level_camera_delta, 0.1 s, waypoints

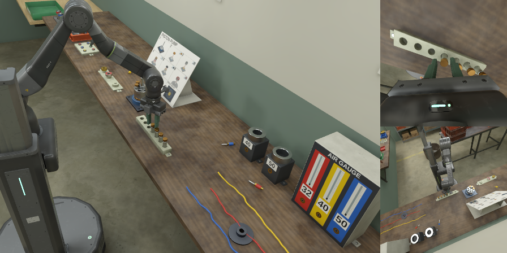R -104 840 1171, 0 100 0, 85 0 -52, 32. Base. Camera 911, 5 58 81, 100 -8 0

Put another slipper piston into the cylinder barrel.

R501499499500500500468 B500500500
